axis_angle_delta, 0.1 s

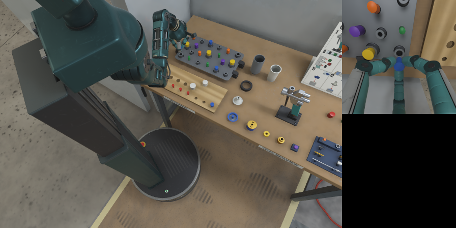R 393 324 84, 0 0 -100, -100 -2 0, 14, tips 0 -15 152, 13 8 152, -13 8 152. Base. Camera 44 -425 981, 11 43 -90, 86 -49 -13

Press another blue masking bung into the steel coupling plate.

position: 0.0 -0.1 -1.7; rotation: 0.51 -0.86 0.07 0.1; gripper: 0.0; thumb: 0.0 1.7 -0.9; index: -2.2 -1.3 -1.4; middle: 2.0 -1.2 -1.3
base: 0.0 0.0 0.0
